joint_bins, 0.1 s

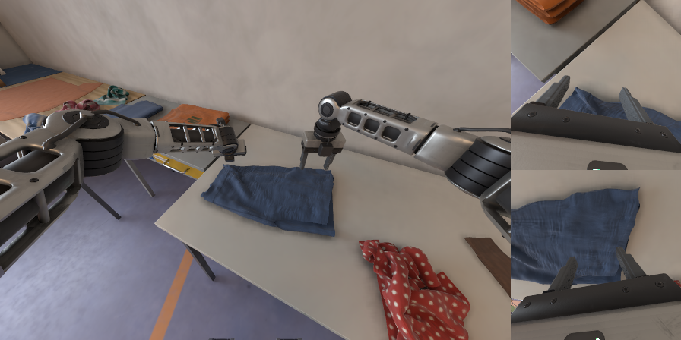R joints 74 32 -79 71 77 -88 38, 543 -197 932, 0 0 -100, 0 -100 0, 70. L joints 82 11 -116 59 56 -46 78, 659 98 884, 61 6 -79, 10 -100 0, 90. Torso joints 471. Base. Head 0 46. Camera 120 1 1345, 70 0 -72, 0 -100 0

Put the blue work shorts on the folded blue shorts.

128 128 128 127 128 128 126 163 128 128 128 130 127 127 129 208 128 128 128 128 128 128
